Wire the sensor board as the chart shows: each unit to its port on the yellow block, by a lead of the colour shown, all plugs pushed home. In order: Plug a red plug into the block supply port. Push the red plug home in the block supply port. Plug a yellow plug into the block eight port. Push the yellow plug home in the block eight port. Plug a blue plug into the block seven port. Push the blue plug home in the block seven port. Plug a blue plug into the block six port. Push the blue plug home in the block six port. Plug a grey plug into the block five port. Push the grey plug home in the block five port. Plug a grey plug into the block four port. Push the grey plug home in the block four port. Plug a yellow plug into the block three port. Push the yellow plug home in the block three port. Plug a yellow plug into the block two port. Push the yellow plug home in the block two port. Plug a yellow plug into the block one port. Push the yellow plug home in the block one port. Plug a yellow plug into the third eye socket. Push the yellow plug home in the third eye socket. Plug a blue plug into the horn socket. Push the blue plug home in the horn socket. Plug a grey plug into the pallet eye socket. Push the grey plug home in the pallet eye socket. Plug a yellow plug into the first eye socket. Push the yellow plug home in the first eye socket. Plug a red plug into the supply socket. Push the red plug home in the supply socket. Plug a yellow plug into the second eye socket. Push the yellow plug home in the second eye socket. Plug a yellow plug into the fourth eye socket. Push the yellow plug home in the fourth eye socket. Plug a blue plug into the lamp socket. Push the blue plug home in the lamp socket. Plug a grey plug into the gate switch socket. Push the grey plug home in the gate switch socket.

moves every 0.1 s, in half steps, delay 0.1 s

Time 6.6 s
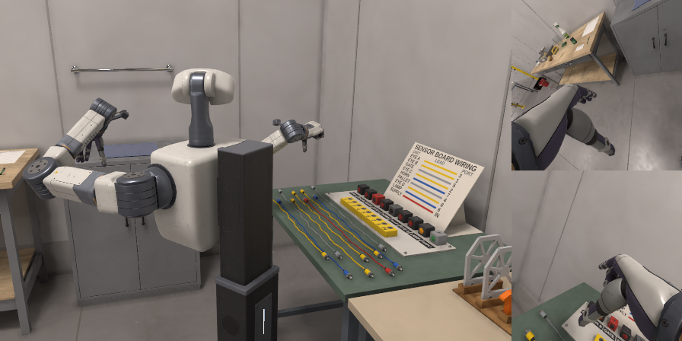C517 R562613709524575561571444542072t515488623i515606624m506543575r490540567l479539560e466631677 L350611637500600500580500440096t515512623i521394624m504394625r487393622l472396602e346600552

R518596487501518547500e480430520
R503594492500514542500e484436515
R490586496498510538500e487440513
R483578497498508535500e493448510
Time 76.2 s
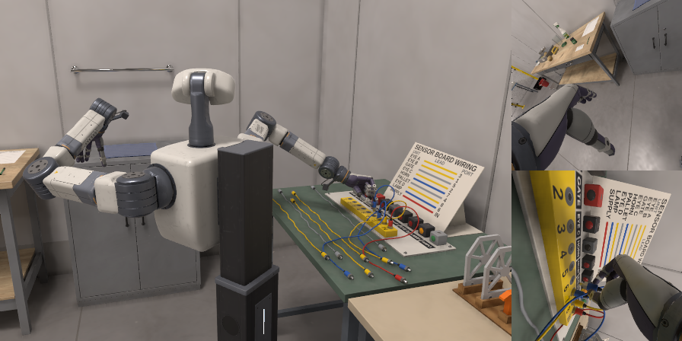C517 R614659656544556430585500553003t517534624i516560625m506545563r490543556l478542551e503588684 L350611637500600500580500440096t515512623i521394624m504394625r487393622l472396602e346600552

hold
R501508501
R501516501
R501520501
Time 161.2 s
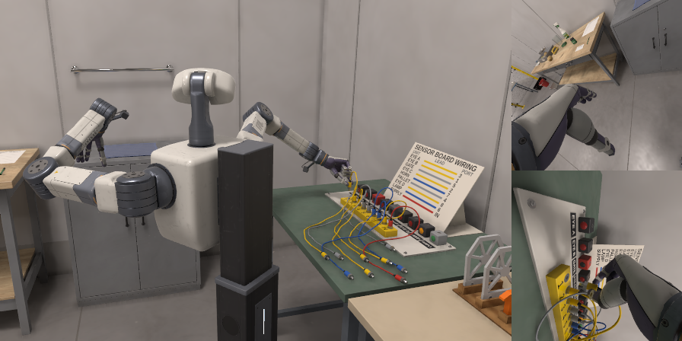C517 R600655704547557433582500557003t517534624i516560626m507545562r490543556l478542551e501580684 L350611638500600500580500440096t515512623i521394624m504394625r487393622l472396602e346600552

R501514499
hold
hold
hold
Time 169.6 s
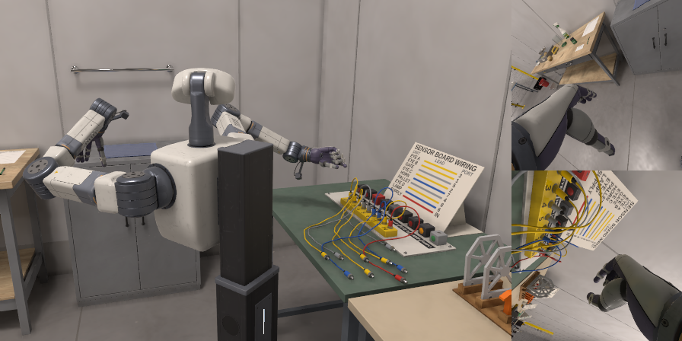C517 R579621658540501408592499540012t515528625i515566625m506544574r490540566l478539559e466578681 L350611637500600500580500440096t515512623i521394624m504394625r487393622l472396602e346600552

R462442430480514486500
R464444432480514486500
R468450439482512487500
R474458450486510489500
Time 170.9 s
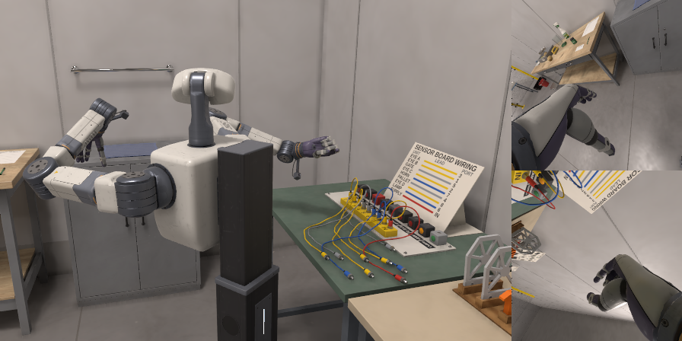C517 R567601636525475406596492528012t515528625i515566625m506544574r490540566l478539559e455582678 L350611637500600500580500440096t515512623i521394624m504394625r487393622l472396602e346600552

R501460499e503456500 L500460500e500460500
R501450499e499454499 L501450499e501454501
R500446500e499452499 L500446500e501452501
R499450501e499452499 L500450500e501452501
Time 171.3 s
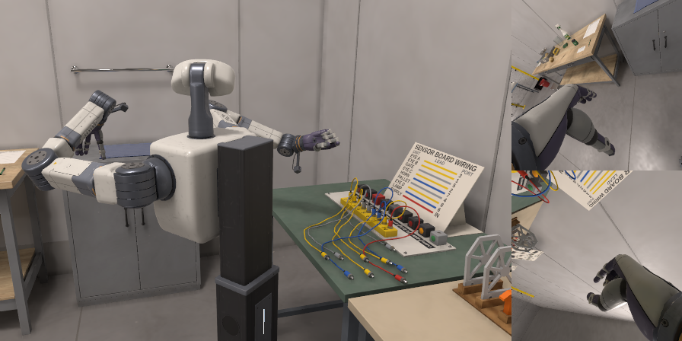C517 R567593636525475406596492528012t515528625i515566625m506544574r490540566l478539559e455573678 L350603637500600500580500440096t515512623i521394624m504394625r487393622l472396602e346592552

R500454500e500454500 L500454500e500454500
R500456500e500456500 L500456500e500454500
R500460500e501460501 L500458500e500458500
R500456500e500458500 L500454500e500456500
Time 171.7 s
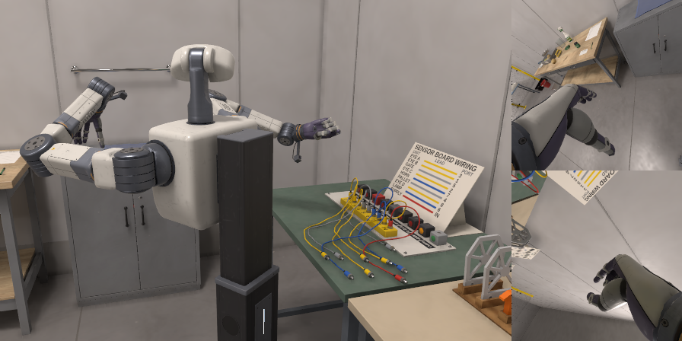C517 R567583636525475406596492528012t515528625i515566625m506544574r490540566l478539559e455563678 L350593637500600500580500440096t515512623i521394624m504394625r487393622l472396602e346582552

R500456500e500456500 L500454500e500454500
R500460500e501458501 L500460500e500458500
R500460500e501458501 L500460500e500458500
R500464500e503460503 L500464500e499460499
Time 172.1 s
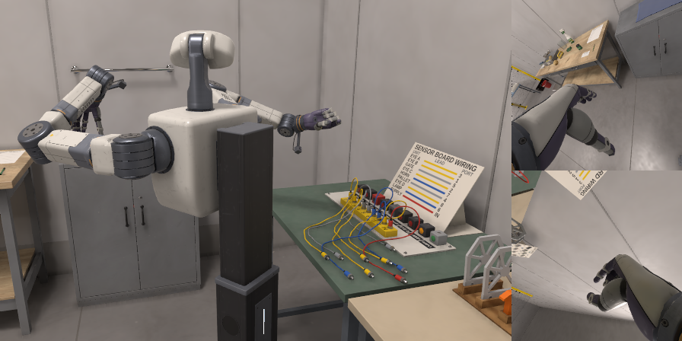C517 R567574636525475406596492528012t515528625i515566625m506544574r490540566l478539559e455554678 L350583637500600500580500440096t515512623i521394624m504394625r487393622l472396602e346573552

R500474500e503468503 L500474500e499468499
R500488500e501484501 L500490500
Re500498500
hold
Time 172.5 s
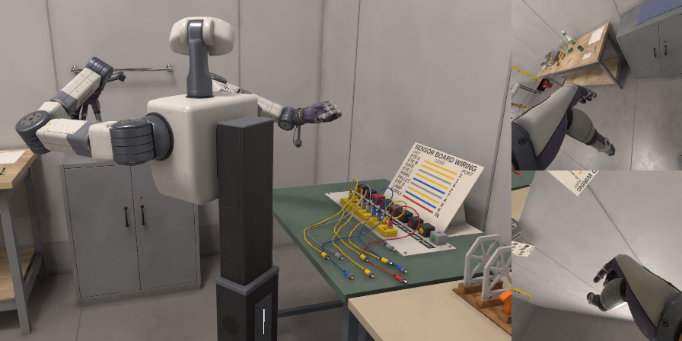C517 R567568636525475406596492528012t515528625i515566625m506544574r490540566l478539559e455548678 L350578637500600500580500440096t515512623i521394624m504394625r487393622l472396602e346567552

hold
L500498500
hold
B500500498
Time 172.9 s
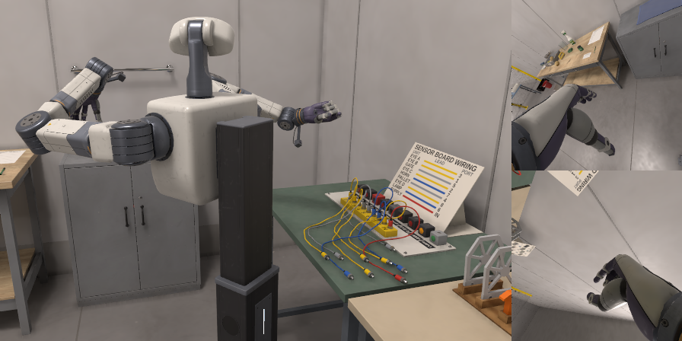C517 R567568636525475406596492528012t515528625i515566625m506544574r490540566l478539559e455548678 L349578637500600500580500440096t515512623i521394624m504394625r487393622l472396602e346567552

B500500494
B500500489
B501500485
B501499480
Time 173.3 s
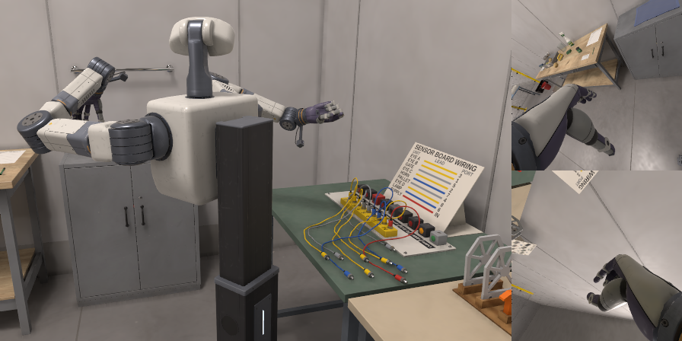C517 R569568634523475406596492525012t515528625i515566625m506544574r490540566l478539559e457548678 L352578640500600500579500438096t515512623i521394624m504394625r487393622l472396602e346567554

B501499475
B501499471
B501499466
B502499463
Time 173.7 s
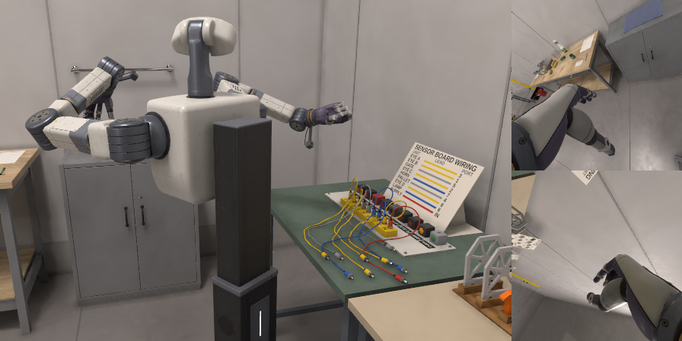C517 R576568626515475404598492518012t515528625i515566625m506544574r490540566l478539559e467548679 L359578650500600500574500432096t515512623i521394624m504394625r487393622l472396602e347567563

B502499459
B502499454
B502499450
B503498447
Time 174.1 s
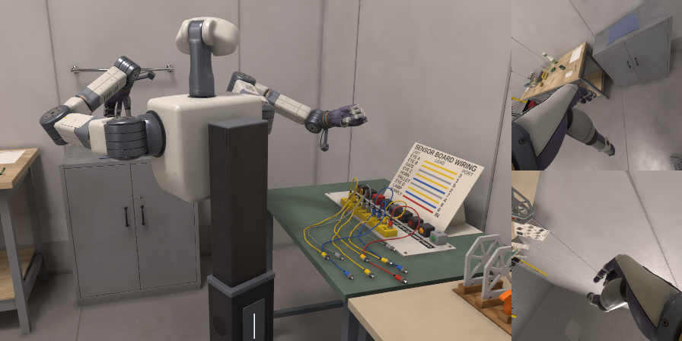C517 R585568612502475403600492504012t515528625i515566625m506544574r490540566l478539559e484548679 L374578664500600500564500423096t515512623i521394624m504394625r487393622l472396602e350567579

B504498443
R501500501 B505499439
B504499437
B505498433
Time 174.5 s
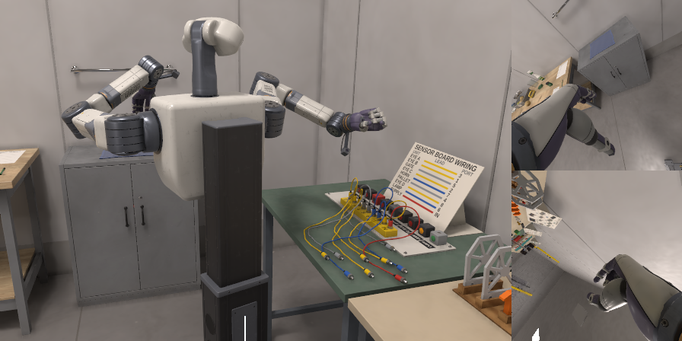C517 R594568592485475404599492487012t515528625i515566625m506544574r490540566l478539559e506548676 L396578681500600500549500413096t515512623i521394624m504394625r487393622l472396602e356567601

B506498431
B506499427
B506500425
B507500423
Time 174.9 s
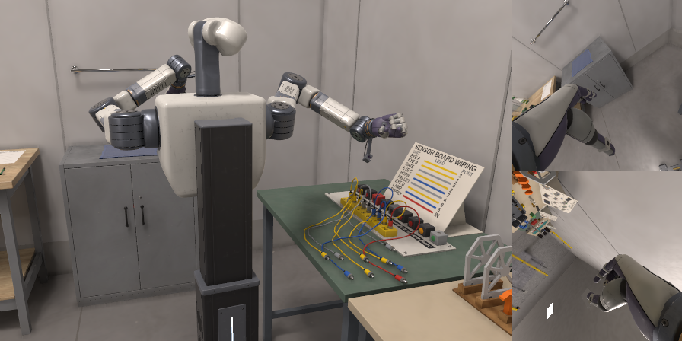C517 R600568566465475410594492466012t515528625i515566625m506544574r490540566l478539559e531548668 L425578696500600500529500404096t515512623i521394624m504394625r487393622l472396602e370567626

B508500421
B509500418
B509501418
B508502417
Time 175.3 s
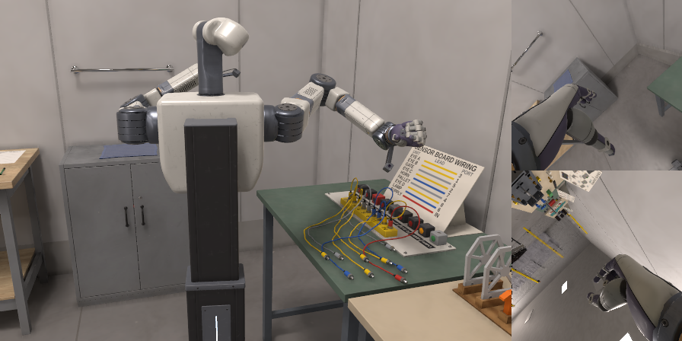C517 R598568537444475421582492444012t515528625i515566625m506544574r490540566l478539559e556548652 L460578705500600500505500400096t515512623i521394624m504394625r487393622l472396602e389567650

B508502416
B509503414
B509503415
B509504414
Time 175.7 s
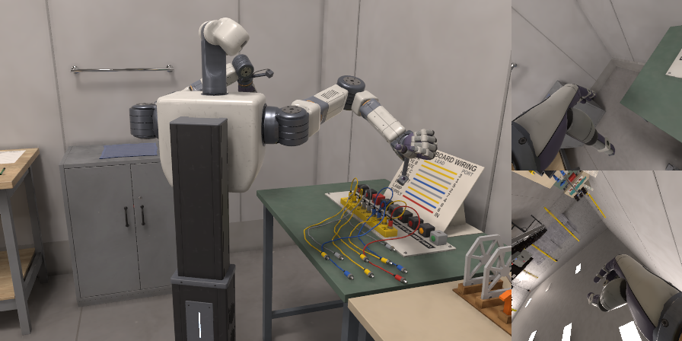C517 R588568507425475438565492424012t515528625i515566625m506544574r490540566l478539559e577548630 L498578705500600500479500402096t515512623i521394624m504394625r487393622l472396602e415567671

B508505414
B508505415
B507505414
B507506415
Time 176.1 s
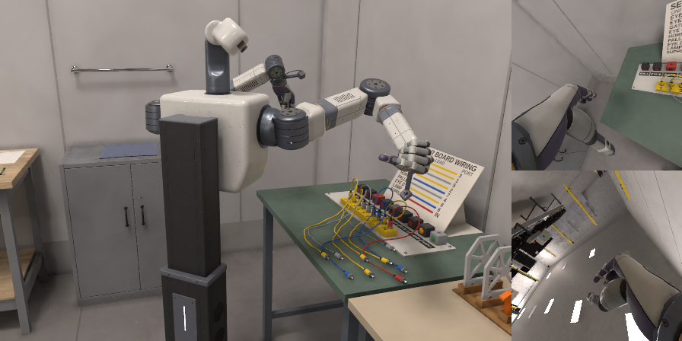C517 R569568481412475460543492410012t515528625i515566625m506544574r490540566l478539559e591548602 L534578696500600500454500411096t515512623i521394624m504394625r487393622l472396602e445567684

B506506417
B506507417
B505506420
B505506420
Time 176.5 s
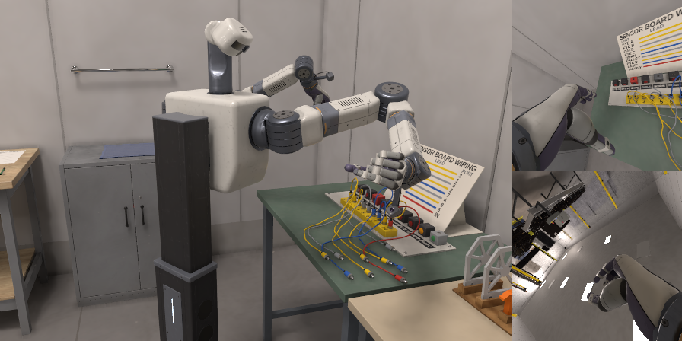C517 R544568461405475483519492402012t515528625i515566625m506544574r490540566l478539559e596548572 L565578677500600500433500425096t515512623i521394624m504394625r487393622l472396602e476567688

B504506423
B503507425
B502506427
B502505431
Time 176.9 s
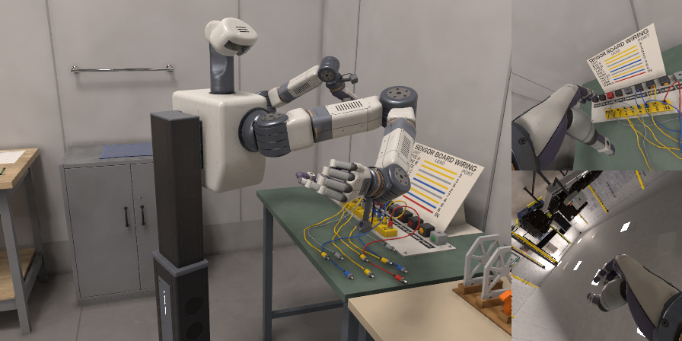C517 R516568448403475506496492400012t515528625i515566625m506544574r490540566l478539559e592548544 L587578653500600500418500443096t515512623i521394624m504394625r487393622l472396602e504567685

B502505433
B501505436
B501504438
B501504442
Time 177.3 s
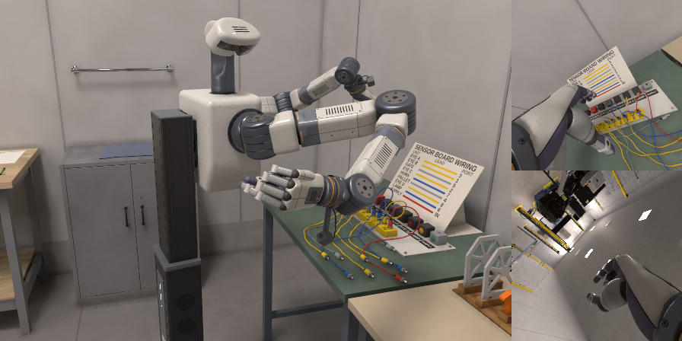C517 R490568441407475525476492403012t515528625i515566625m506544574r490540566l478539559e584548520 L601578629500600500408500461096t515512623i521394624m504394625r487393622l472396602e526567676

B500503446
B500503451
B500503454
B500502458
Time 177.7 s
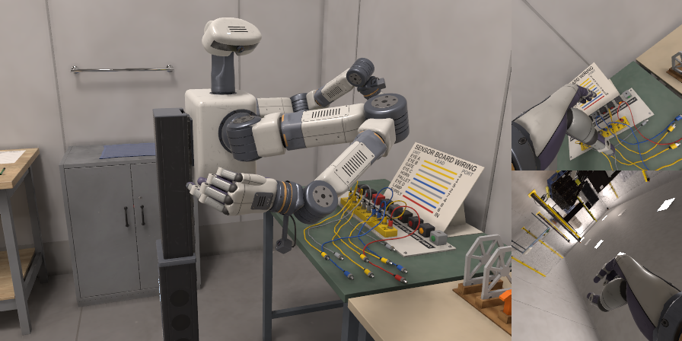C517 R466568440413475542459492409012t515528625i515566625m506544574r490540566l478539559e570548498 L608578604500600500402500478096t515512623i521394624m504394625r487393622l472396602e545567663

B500502463
B500502467
B500501470
B500501475
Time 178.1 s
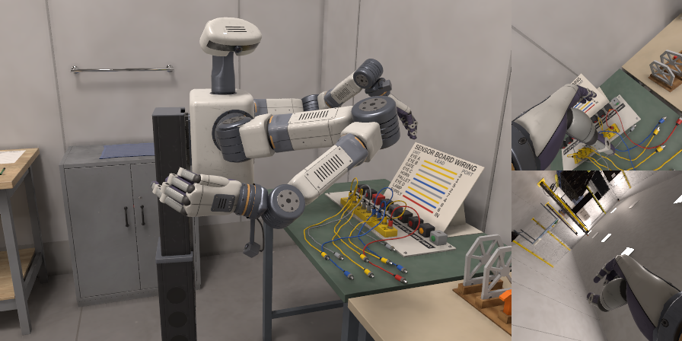C517 R453568441417475550450492413012t515528625i515566625m506544574r490540566l478539559e564548490 L610578591500600500401500487096t515512623i521394624m504394625r487393622l472396602e552567656

B500501480
B500500484
B500500488
B500500493
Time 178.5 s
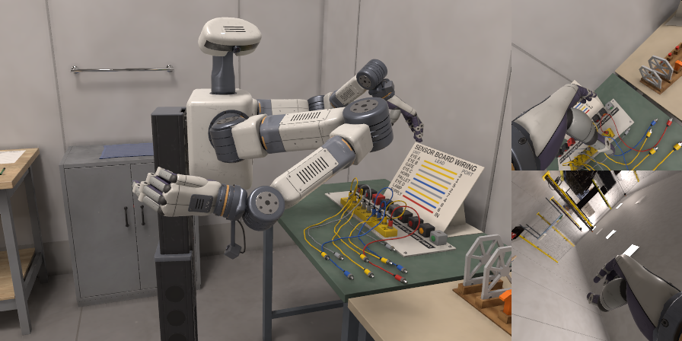C517 R445568442420475555445492417012t515528625i515566625m506544574r490540566l478539559e558548483 L611578583500600500400500493096t515512623i521394624m504394625r487393622l472396602e557567650

hold
hold
hold
Lm500503500
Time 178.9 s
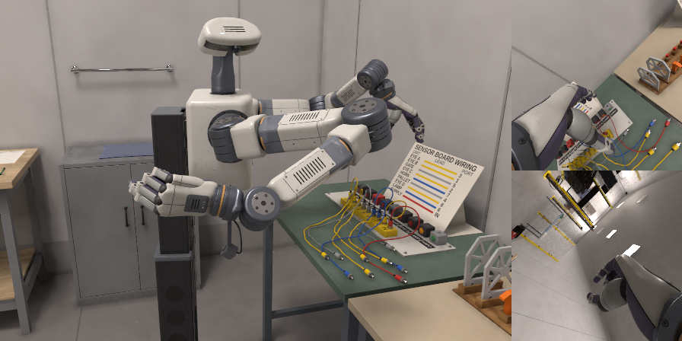C517 R444568442420475555445492417012t515528625i515566625m506544574r490540566l478539559e557548482 L611578581500600500400500494096t515512623i521394624m504394625r487393622l472396602e558567649

Li498500500m500520498r500513502l500503502
Li496500500m500547483r501546492l502524507
Li495500500m502555459r502561468l506556494
Lm502538454r502549450l507560465
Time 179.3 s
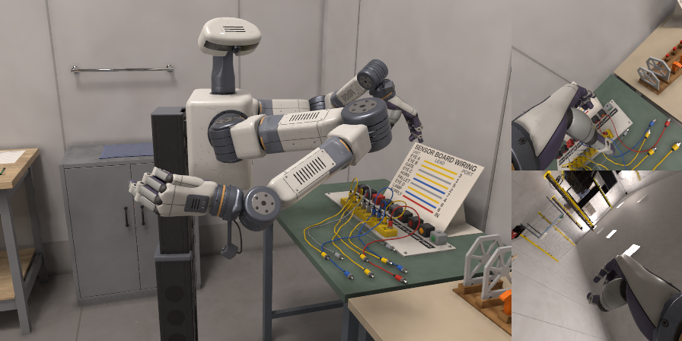C517 R444568442420475555445492417012t515528625i515566625m506544574r490540566l478539559e557548482 L611578581500600500400500494084t515512623i518395624m504431616r488427619l473412609e558567649

Li498500500m502515468r502521459l504537454
Ll501508468
Lr500500494l500499486
Lt500498501i500502501m500500499r500499494l501499494
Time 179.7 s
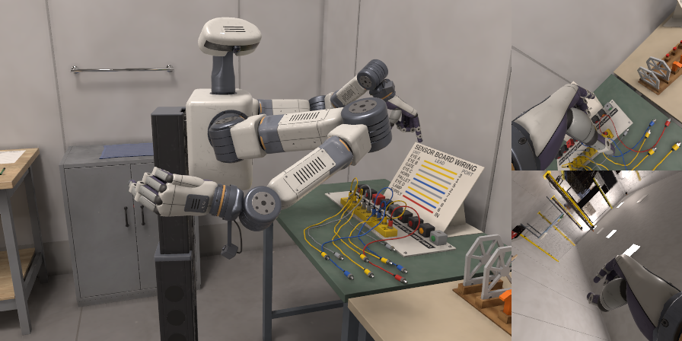C517 R444568442420475555445492417012t515528625i515566625m506544574r490540566l478539559e557548482 L611578581500600500400500494072t515512623i515395624m506457575r490461571l478461563e558567649

L489514503497498500500t500488501i500511501e496502518
L474536505493498499500i500512501e490514538
L459558510487496498500t500487501i500513500e485534548
L449570511484494498500i500512500
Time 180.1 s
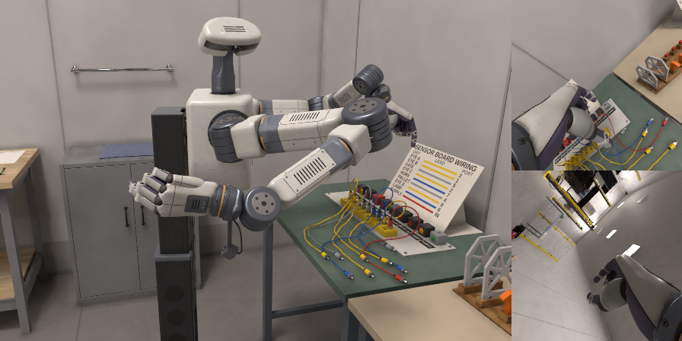C517 R444568442420475555445492417012t515528625i515566625m506544574r490540566l478539559e557548482 L606584582501600495400501492052t515499626i516408625m506457574r490460566l479461559e556570655

L443580514483494497500t500494499i500513500
L440584514482494496500t500491499i500513500
L436590512480494497500t500490500i500512500
L436590512480494497500t500490500i500512500
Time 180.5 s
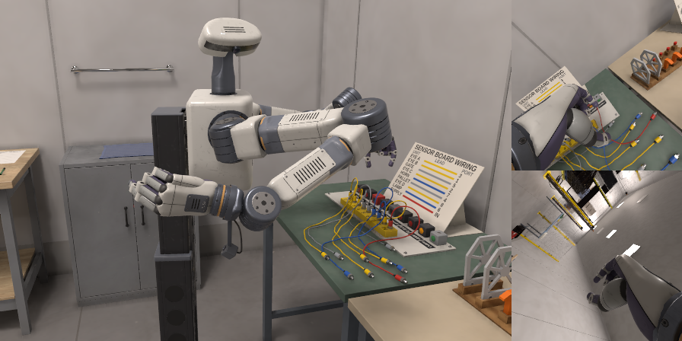C517 R444568442420475555445492417012t515528625i515566625m506544574r490540566l478539559e557548482 L595600584504599483401502488036t515491624i515423625m506457574r490460566l479461559e552582664

L436590512480494497500t500490500i500510500
L436590512482494498500t500491500i500505500e443564550
L435592514482494498500t500490500i500503500e433568546
L436590512480494497500t500499500i500503500e423574542
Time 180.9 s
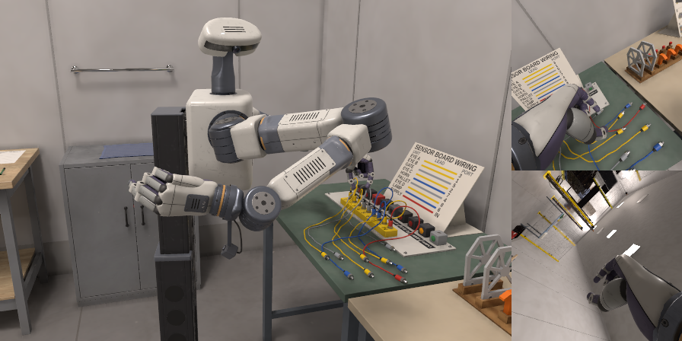C517 R444568442420475555445492417012t515528625i515566625m506544574r490540566l478539559e557548482 L582619586508595470401502483019t515479625i516433625m506457574r490460566l479461559e541598674

L436590512480494497500t500491498i501513497m500500498r500500498l500500499
L438592511480494497500t500497500i500501500m500499500r500500499l500500501
L439594512480494497500t501488498i501508498m500500499r500500499l500500499
L443596511480494497500t500499500i499494501m500500501r500500501l500500501e409538536
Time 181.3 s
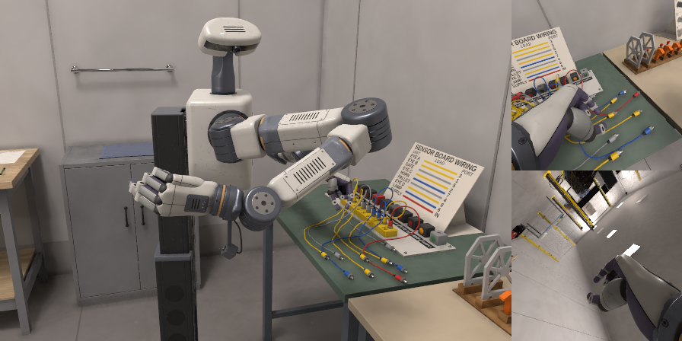C517 R444568442420475555445492417012t515528625i515566625m506544574r490540566l478539559e557548482 L567641589512589455403502478008t515471624i516440625m506456574r490460565l479461559e518615685

L446594511482494496500i499495501e413530532
L452590511483494497500t499504501e418524525
L456580510484494498500e428520518
L463570508486496497500e439516512
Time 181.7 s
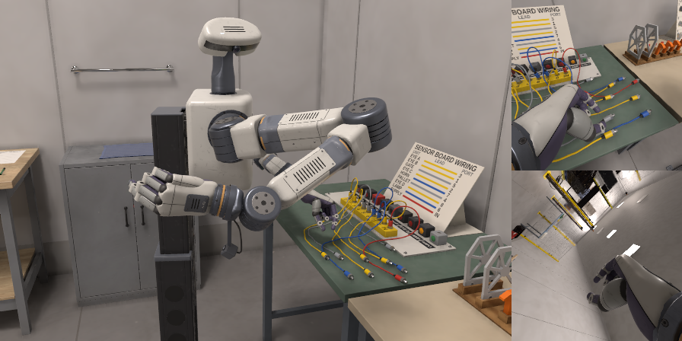C517 R444568442420475555445492417012t515528625i515566625m506544574r490540566l478539559e557548482 L557658590515583446403501474011t515472624i515435625m506456574r490460566l479461560e505619690

L472554505490496498500e456512507
L480542505494498500500
L490526501
hold
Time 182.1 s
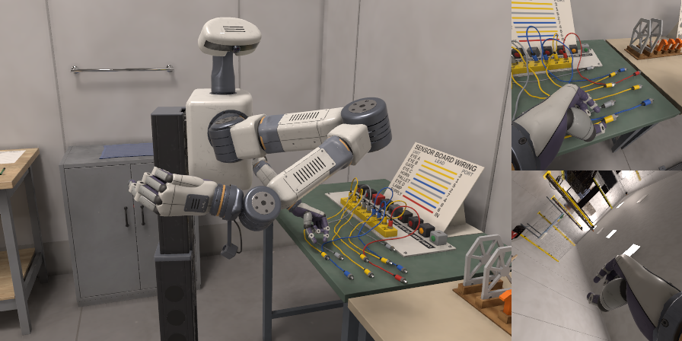C517 R444568442420475555445492417012t515528625i515566625m506544574r490540566l478539559e557548482 L552668591517579441404500472012t515472624i515435625m506456574r490460566l479461560e495622691

hold
hold
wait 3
L506510492500496500500
L511520483500494500500
